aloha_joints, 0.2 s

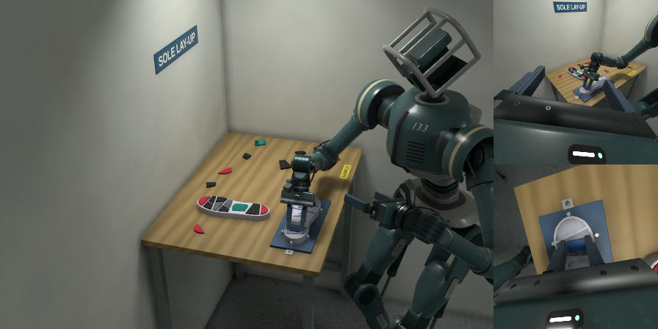R joints 20 30 -30 118 -139 90 -1, 436 -131 45, 31 31 -90, 70 -72 -1, 34. L joints 23 46 5 109 -55 75 -65, 427 207 341, 18 -98 -7, -94 -15 -31, 110. Torso joints 410. Base. Camera 1263 1256 1179, -37 -79 -49, -89 45 -4
[0.406, 0.795, 0.082, 1.907, -0.964, 1.301, -1.139, 1.00, 0.357, 0.527, -0.526, 2.055, -2.424, 1.564, -0.011, 0.31, 0.410, 0.000, 0.000, 0.000]

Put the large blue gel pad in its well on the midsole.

[0.407, 0.795, 0.082, 1.907, -0.964, 1.301, -1.139, 1.00, 0.357, 0.528, -0.526, 2.056, -2.424, 1.564, -0.010, 0.44, 0.409, 0.000, 0.000, 0.000]
